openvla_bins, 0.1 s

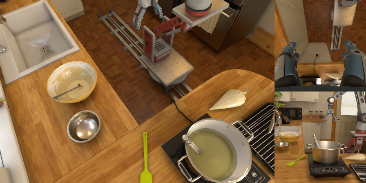R 56 -385 907, 5 51 86, 83 -50 24, 126, tips 18 -74 147, 18 74 147, -18 74 147, -18 -74 147. Base. Camera 875, -5 -51 -86

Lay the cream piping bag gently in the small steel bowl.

133 132 127 128 132 134 246 128 128 129 128 126 130 128 126 130 128 130 130 128 128 128
